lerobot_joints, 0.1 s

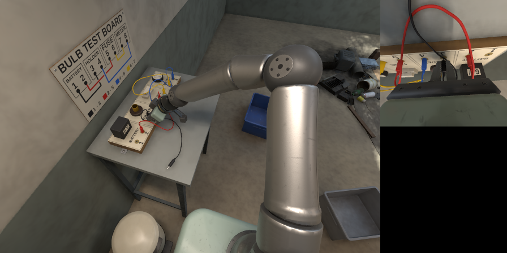R joints -9 51 45 103 -8 10 -48, 425 492 879, 1 64 -76, -100 0 -1, 11. Torso joints 503. Camera 1 172 1505, 55 18 -81, 31 -95 0
{"j1.pos": -9.2, "j2.pos": 50.7, "j3.pos": 45.4, "j4.pos": 103.4, "j5.pos": -8.5, "j6.pos": 10.2, "j7.pos": -48.1, "grip.pos": 10, "t1.pos": 503.3}

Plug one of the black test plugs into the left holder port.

{"j1.pos": -9.6, "j2.pos": 51.3, "j3.pos": 44.9, "j4.pos": 103.2, "j5.pos": -8.7, "j6.pos": 9.8, "j7.pos": -48.1, "grip.pos": 0, "t1.pos": 503.1}
